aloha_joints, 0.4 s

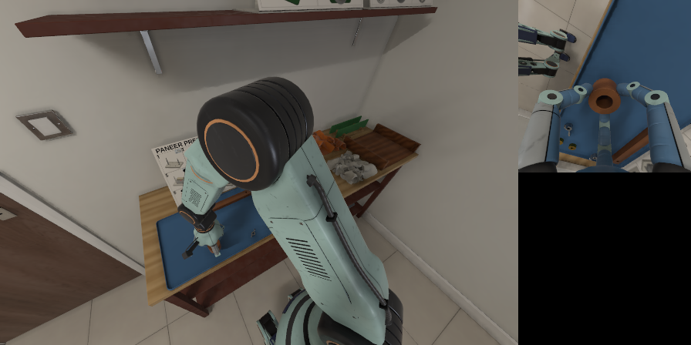R joints -26 25 121 -7 27 32, 353 185 60, 0 1 -100, 100 0 0, 40, tips 0 -28 147, 24 14 146, -24 14 147. Torso joints 280. Base. Camera 42 170 712, 61 -35 -71, -50 -86 0
[-0.455, 0.439, 2.117, -0.117, 0.466, 0.555, 0.28, 0.000, -0.028, 0.147, 0.024, 0.014, 0.146, -0.024, 0.014, 0.147, 0.280, 0.000, 0.000, 0.000]

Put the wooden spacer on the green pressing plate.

[-0.227, 0.310, 2.210, -0.051, 0.495, 0.269, 0.17, 0.000, -0.017, 0.143, 0.011, 0.007, 0.140, -0.009, 0.005, 0.140, 0.280, 0.000, 0.000, 0.000]
